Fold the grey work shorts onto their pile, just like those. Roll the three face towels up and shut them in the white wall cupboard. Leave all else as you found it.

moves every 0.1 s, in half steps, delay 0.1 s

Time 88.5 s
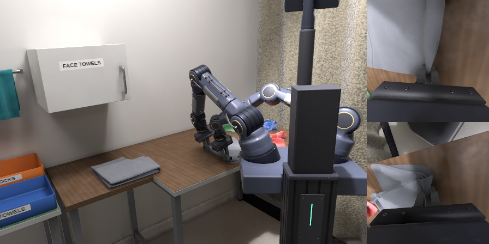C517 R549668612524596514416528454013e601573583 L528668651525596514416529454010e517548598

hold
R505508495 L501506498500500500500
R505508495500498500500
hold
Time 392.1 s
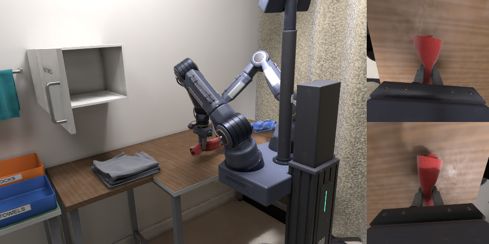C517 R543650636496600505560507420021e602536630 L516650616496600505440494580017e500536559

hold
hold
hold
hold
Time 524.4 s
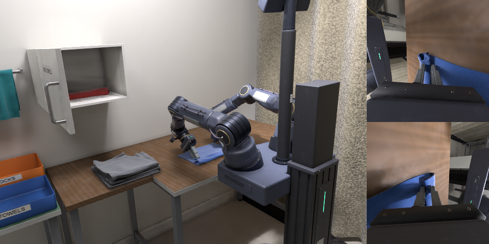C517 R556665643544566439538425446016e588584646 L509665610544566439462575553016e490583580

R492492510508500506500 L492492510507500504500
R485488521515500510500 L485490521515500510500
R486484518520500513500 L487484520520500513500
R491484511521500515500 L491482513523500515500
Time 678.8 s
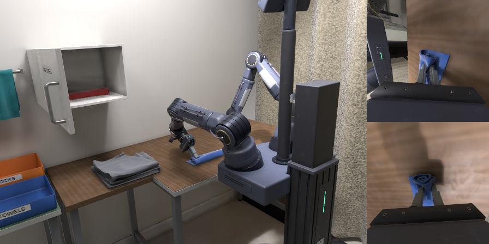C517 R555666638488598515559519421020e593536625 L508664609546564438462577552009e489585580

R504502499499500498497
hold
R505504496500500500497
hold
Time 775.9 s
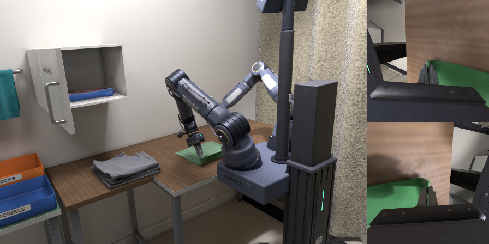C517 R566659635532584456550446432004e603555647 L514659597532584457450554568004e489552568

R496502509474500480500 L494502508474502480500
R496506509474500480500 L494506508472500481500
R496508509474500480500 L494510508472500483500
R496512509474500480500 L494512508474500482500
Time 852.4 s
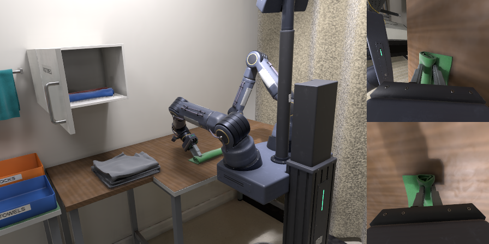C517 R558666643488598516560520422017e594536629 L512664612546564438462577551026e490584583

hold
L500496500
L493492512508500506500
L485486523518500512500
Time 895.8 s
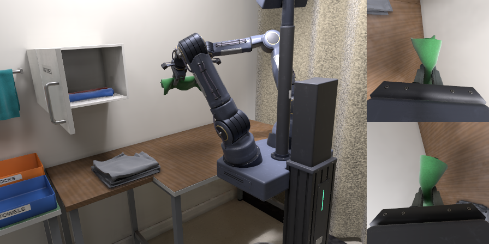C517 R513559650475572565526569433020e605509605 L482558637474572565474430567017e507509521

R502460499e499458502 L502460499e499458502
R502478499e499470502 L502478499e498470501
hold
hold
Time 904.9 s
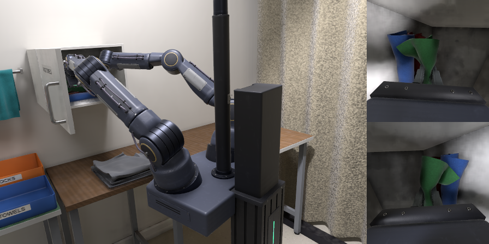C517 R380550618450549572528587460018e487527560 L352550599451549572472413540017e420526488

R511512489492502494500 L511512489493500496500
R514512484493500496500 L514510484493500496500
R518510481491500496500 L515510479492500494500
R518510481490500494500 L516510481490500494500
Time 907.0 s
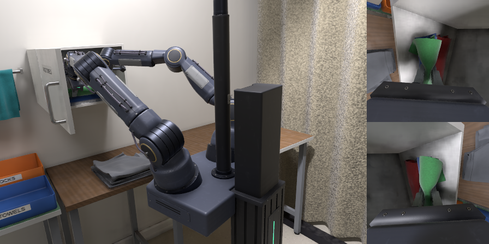C517 R389560605460572557541569440017e490524561 L361560586461572557459431559017e422522484

R511510489492500494500 L511510489490500494500
R509516489490500492500 L509516487490500494500
R509518494490500492500 L508518492490500494500
R505518496492500494500 L505518496492500494500
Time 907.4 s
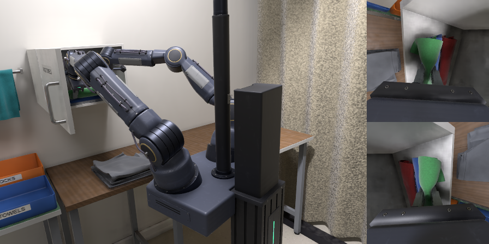C517 R391563603464577552544563436017e489525561 L363563584464577552456437564017e422523485

R501516502495500497500 L501516502495500495500
R500514506496500499500 L497514505
R500508506 L499508504498500499500
L501504502
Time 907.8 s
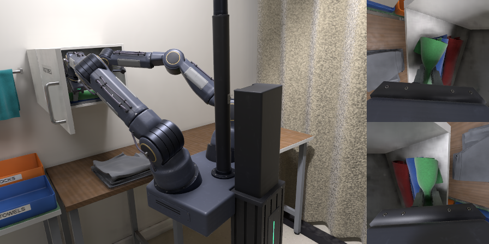C517 R390566604466580549545560434018e488527562 L362566585466580550455440566017e421525487

hold
hold
hold
R501502504 L499502502
R498504507 L498502507
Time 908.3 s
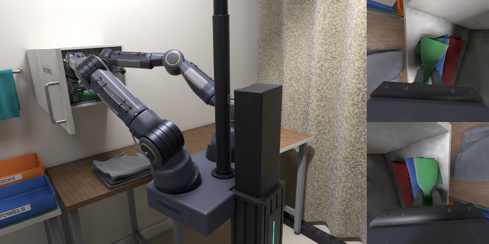C517 R390566604466580549545560434018e487527562 L362566585466580549455440566017e421526488

R497506511 L496504509
R497504511502502499500 L494504510
R496502509 L494502510
R496500509 L494500510
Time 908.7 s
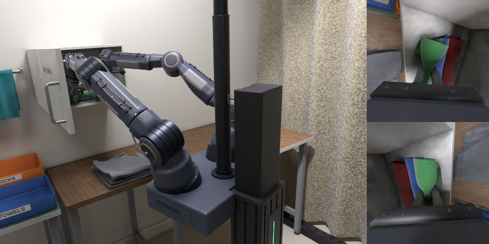C517 R389567606466580550545560434018e485530562 L361567587466580549455440566017e421528491

R497500511 L496500509
R497502511 L496500509
R496500509 L494502508
R496500509 L494502508
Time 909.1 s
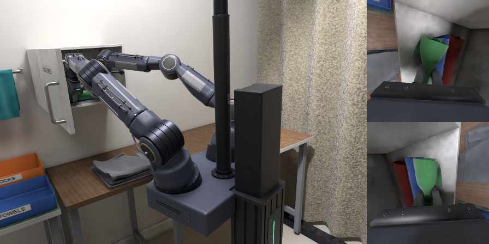C517 R387567608466580550545561434018e483533562 L359567589466580549455440566017e421531494

hold
hold
hold
hold
R504496499500500500510 L501494498501500502511
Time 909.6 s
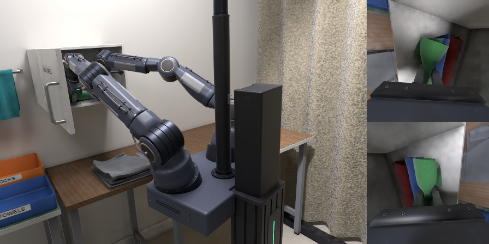C517 R387567609466580550545561434018e482534562 L359567590466580549455440566017e421532495

R504492499500498500519 L501490498503500503520
R505490496501500502500 L503488497
R505490496501500502529 L505490495502498501530
R505490496502500501500 L505490496
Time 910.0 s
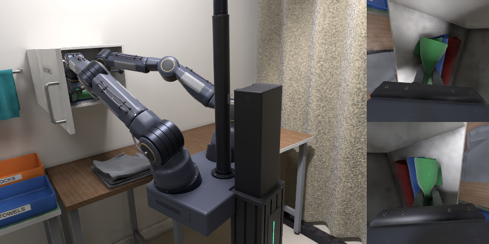C517 R387566609466579550545561435026e483533562 L358566590465579551455439565031e421530494

R505490496502500501522 L505490496502500501518
R505492495 L505492496
R505494496502500501500 L505492495502500501500
L505496496
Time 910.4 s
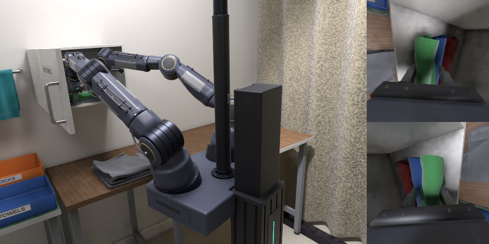C517 R387564608465578551544562435055e484531561 L359564589464578552456437564056e421528492

L504498499501500502500
hold
R503498497 L504496499
R506490492502500501500 L506490492502500501500
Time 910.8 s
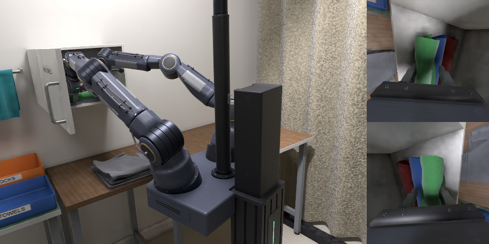C517 R387564608465578552544563436055e484531561 L359564589464577552456437564056e421528492

R511482487505500505500e516482506 L511482487505500503500
R514478484505500505500 L514478484505500505500
R515480486505500505500 L515478486505500505500
R513482486505500505500 L513482486505500505500
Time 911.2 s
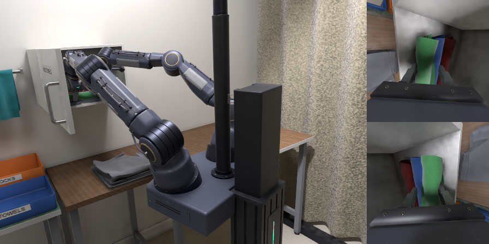C517 R389561606463575554543566438055e488526562 L361561587462575554458434562056e422523486

R513484486505500503500 L512484484505500505500
R514484484505500503500 L514484484505500503500
R516486483 L516484483505500503500
R518484483503500503500 L516486483
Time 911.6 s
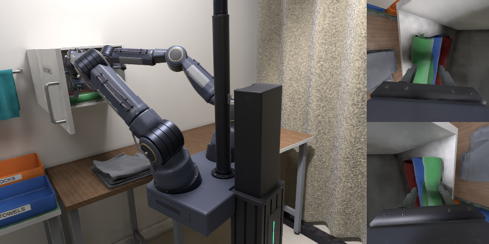C517 R391558603461572557541569441055e493521561 L363558584460572557459430559056e424519480

R518486483503500503500 L516486483502500501500
R518486483505500503500 L518488483504500501500
R516488483 L518488483505500503500
R511492489 L511492489
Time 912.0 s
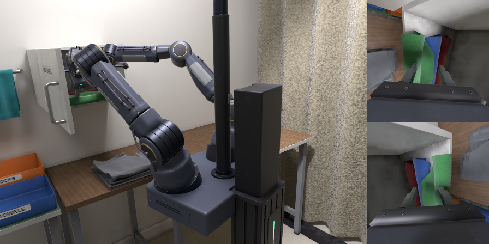C517 R394555600460570559540572442055e497517559 L366555580459570559460428557056e426515475

hold
hold
hold
hold
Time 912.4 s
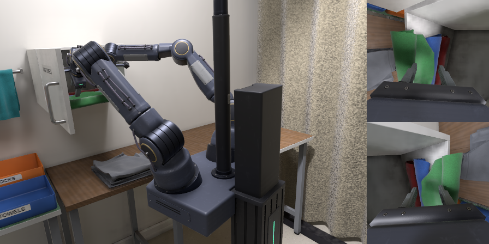C517 R395555599460570559540572442055e497517559 L367555580458569559461428557056e427515474

hold
hold
L504498499
hold
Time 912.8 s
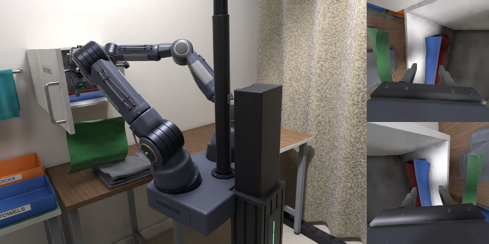C517 R395555599460570559540571442055e497517559 L367555579458569559461428557056e427515474

hold
hold
hold
hold
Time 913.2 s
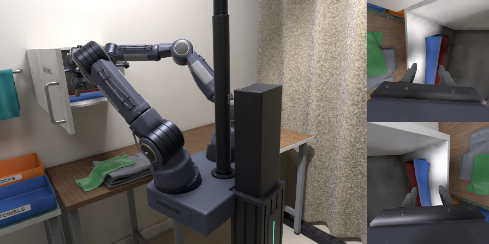C517 R395555599460570559540571442055e497517559 L367555579458569559461428557056e427515474

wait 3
R515500488500498500500 L515498486498500499472
R526500474498496499500 L526498472495500497500
R535498468496496499500 L534498464495498495500
R535500470495498497500 L532500464495498495500
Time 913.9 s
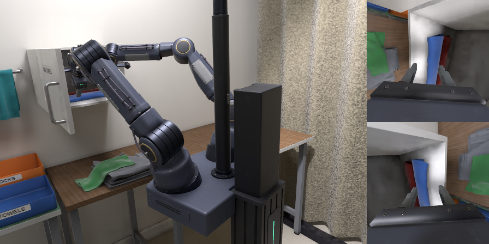C517 R398555596459571558541571442055e502513559 L370555576459571558460429558047e429512470

R534504474495498495500 L528502465495498495500e508490475
R534504474493498496500 L527504464493498496500e506490476
R537504475493498496500 L527506464492498494500
R541506476492498494500 L528504465492498494500
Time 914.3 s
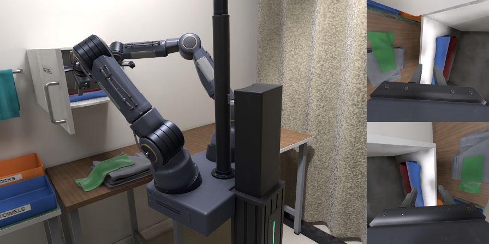C517 R405556590460574554544567440055e508510559 L375556569461575554456433560028e431509465

R541508476492498494500 L528506465492500494500
R537508477492500494500 L527508468493500496500
R527504484495500497500 L517506477
L508502490
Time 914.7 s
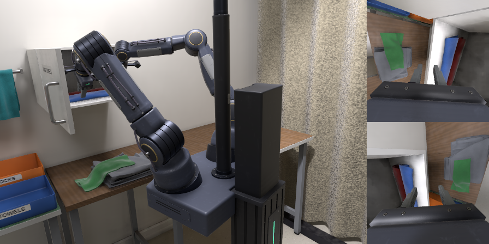C517 R412558586463578550547562437055e513507560 L380557562463578550453438563028e434507461

hold
hold
hold
hold
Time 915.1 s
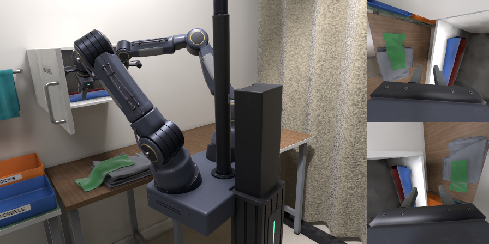C517 R413558586463578549547562437055e513507560 L381557562463579550453438563028e434507461

L502496499
L502496499
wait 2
B500496500
B498484500
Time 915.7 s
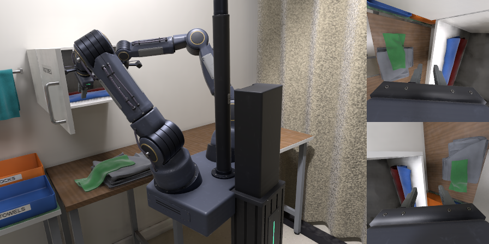C517 R413558586463578550547562437055e513507560 L381557562463579550453438563028e434507461

B497468501
L512496505498500501500 B496454501
B495449500
B495452500
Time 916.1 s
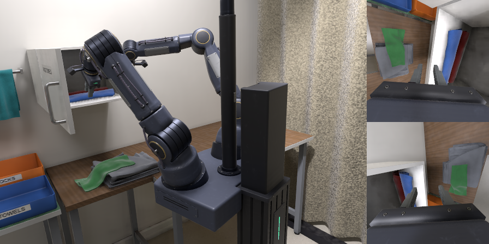C517 R423558595463578549547562437055e526507571 L391557571464579549453439564028e446507472

B496463501
B498480501
hold
hold
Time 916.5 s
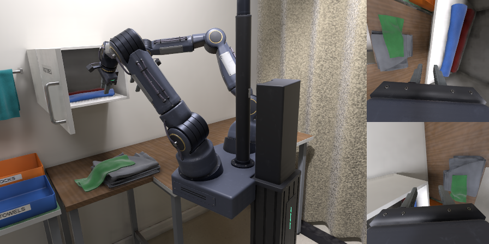C517 R433558604462578549547562437055e533507578 L401557580463579549453439564028e454507479

hold
hold
hold
hold
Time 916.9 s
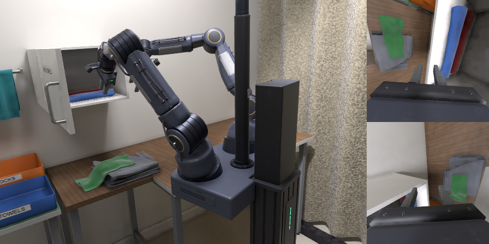C517 R432558603462578549547562437055e533507577 L400557579463579549453439564028e454507478

hold
hold
R502502499 L502502499
R504512499e498516501 L504512499e499516502
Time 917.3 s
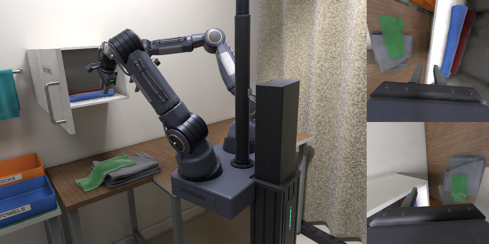C517 R432558603463578549547562437055e533507577 L400557579463579549453439564028e454507478

R504526499e498530501 L504526499e499530502
R502540499e498542501 L502540499e499542502
R502546499e496544501 L502546499e497544503
R502552499e498546501 L502552499e497546503
